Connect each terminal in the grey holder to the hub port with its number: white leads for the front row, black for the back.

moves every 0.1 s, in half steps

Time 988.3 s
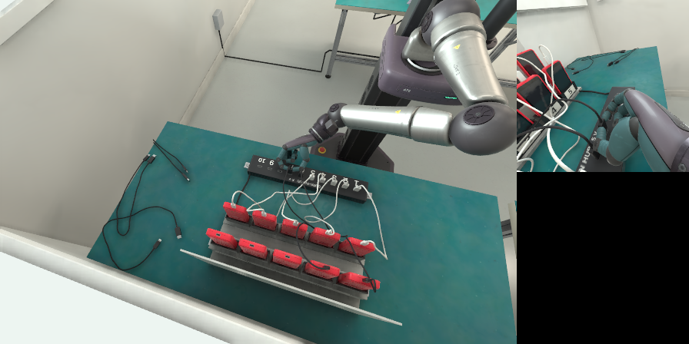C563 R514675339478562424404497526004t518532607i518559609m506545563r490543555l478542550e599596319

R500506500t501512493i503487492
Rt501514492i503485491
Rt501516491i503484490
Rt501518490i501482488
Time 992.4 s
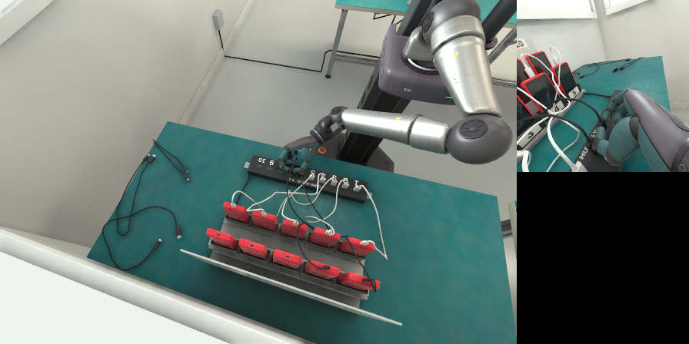C563 R515676339474560424403486522004t519532607i518559609m506545563r490543555l478542550e603604319

R499510502501520488500
R500508500506522489500
R500508497508520493500
R502508497511516496500
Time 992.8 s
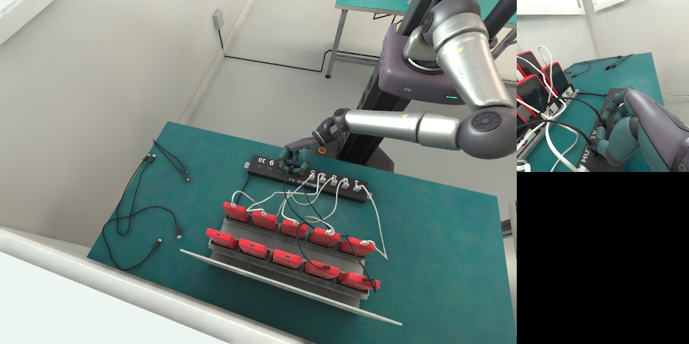C563 R514677339470562428406491532004t519532607i518559609m506545563r490543555l478542550e605598318

R502508497512508501500
R501508498509500504500
R501508498504492505500
R500510500496486505500
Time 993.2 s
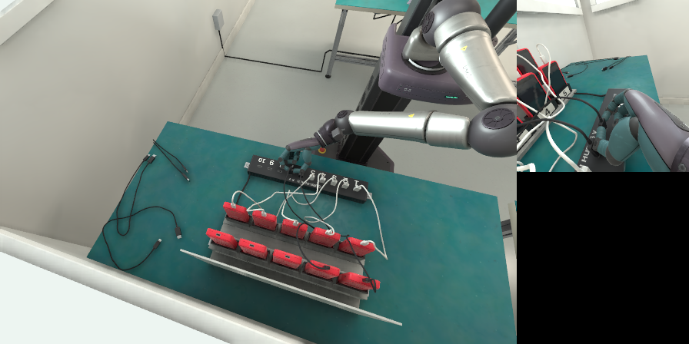C563 R515677339468565431406488533004t518533607i518559609m506545563r490543555l478542550e607597318

R499510502495486504500
hold
hold
R502508501
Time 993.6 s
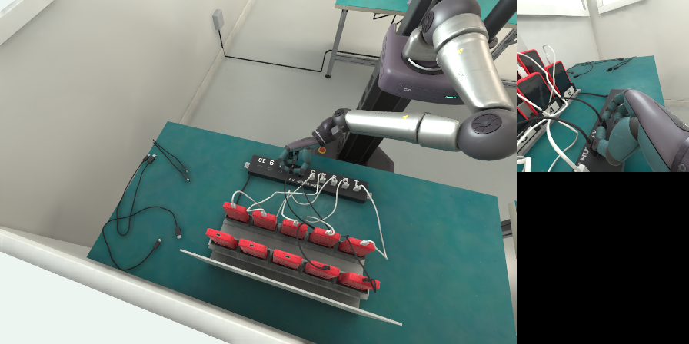C563 R515677339471563428405487528004t519532607i518559609m506545563r490543555l478542550e605600318

hold
hold
hold
R500508500503494502500t499519489i504480487
R501510498505490504500e500528503
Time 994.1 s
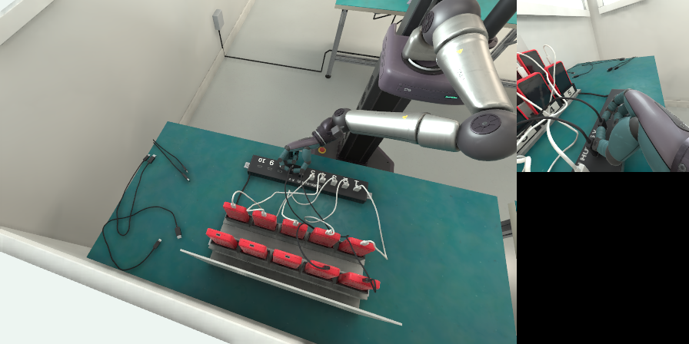C563 R515677339471563428405487527004t519532607i518559609m506545563r490543555l478542550e605600318

R500510500503488502500e495532504
R499510502499490502500
R499510502495494496500
R499510502494500495500
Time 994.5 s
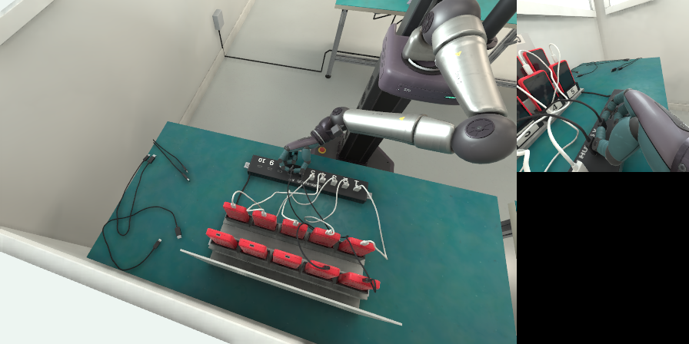C563 R515677339474563427404485522004t519532607i519559608m506545563r490543555l478542550e604604318

R497510500496508492500
R497510500497512490500
R497510500502516491500
R498510499503518492500
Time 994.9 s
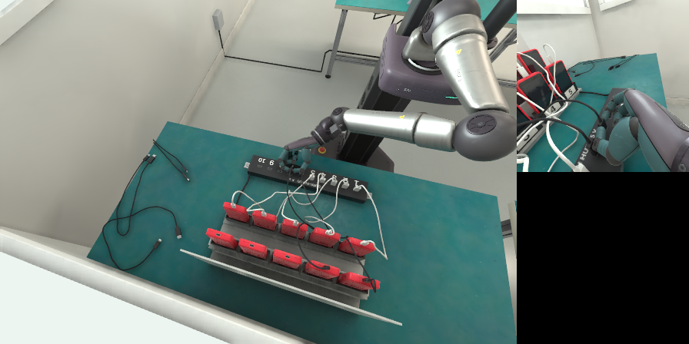C563 R515677339473562427404490527004t519532607i519559609m506545563r490543555l478542550e604600318

R498510499506516495500
R500506497510512497500
R500506497509506502500
R500506497508500503500
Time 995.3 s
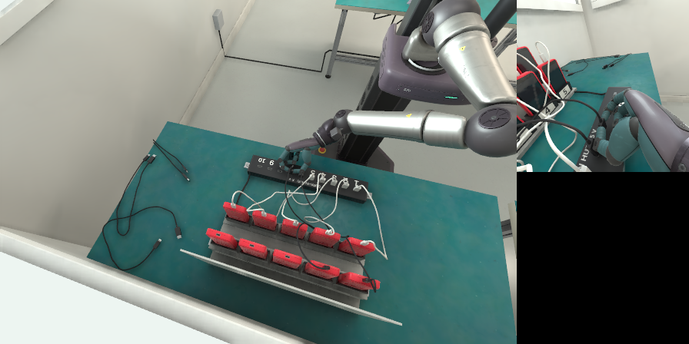C563 R515677339469565431406491533004t518533607i519559609m506545563r490543555l478542550e606596318

R498506499502494504500
R498508499496488505500e496534499
R499508502e492534501
hold
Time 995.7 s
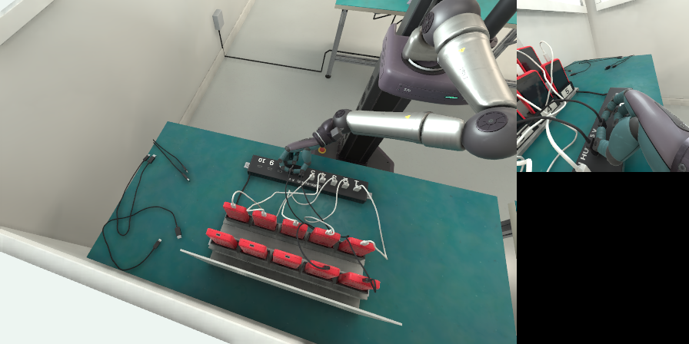C563 R515677339471565430405489529004t518533607i519559609m506545563r490543555l478542550e606599318

R499506502
hold
hold
R499502502
R499500502t499515492i502484491
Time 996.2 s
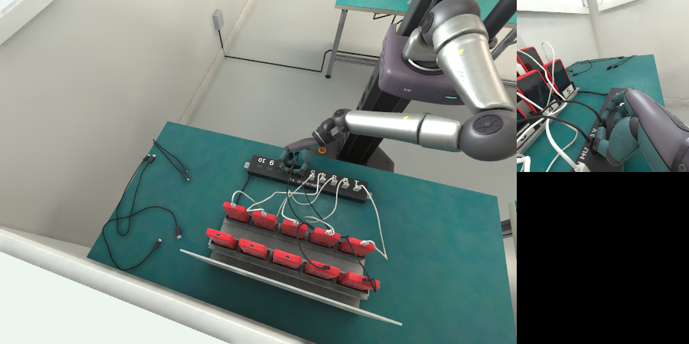C563 R515678339471564429405488528004t518533607i519559609m506545563r490543555l478542550e606600318

Rt500505497i501494497
Rt500499500i500501500
R499500502t500496500i499503500
Rt500494501i499505500
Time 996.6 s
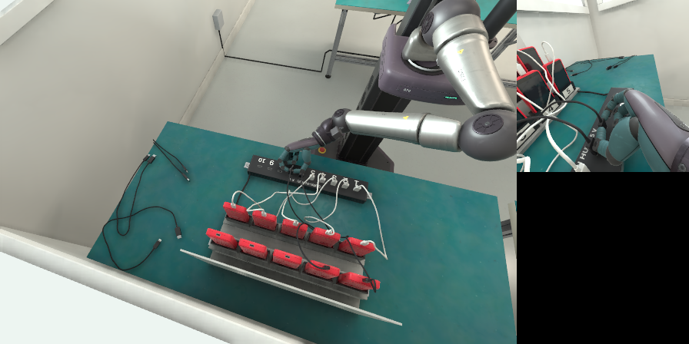C563 R515677339471564429405488528006t518532606i519560609m506545563r490543555l478542550e606600318

Rt499492500i498508499m500499505r500498504l500500503
Rt500492501i499506499m500498507r500499503l500498503
Rt500494500i499503499m500498508r500498507l501498504
R501498498m500500506r500499504l501498505
